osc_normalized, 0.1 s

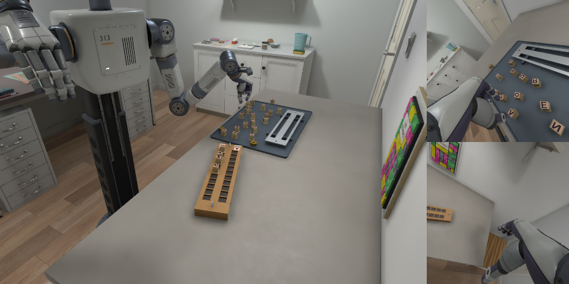R 469 -328 1261, 0 0 -100, 100 0 0, 96, tips 15 -12 123, 21 106 124, 4 106 125, -13 107 122, -28 104 102. L 322 502 964, 0 -1 -100, -4 -100 1, 16, tips 15 -25 125, 15 -68 125, 7 -44 74, -10 -40 66, -22 -39 59. Base. Camera 1046 -487 1434, -59 63 -50, 73 69 1

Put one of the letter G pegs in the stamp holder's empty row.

[0.000, 0.000, 0.000, 0.000, 0.000, 0.000, -1.00, 0.000, 0.000, 0.000, 0.000, 0.000, 0.000, 0.000, 0.000, 0.000, 0.000, 0.000, 0.000, 0.000, 0.000, 0.000, -0.078, 0.147, 0.000, -0.008, -0.008, 0.072, 0.66, 0.000, 0.000, 0.000, 0.000, 0.000, 0.000, 0.000, 0.000, 0.000, 0.000, 0.000, 0.000, 0.000, 0.000, 0.000, 0.000, 0.000, 0.000]
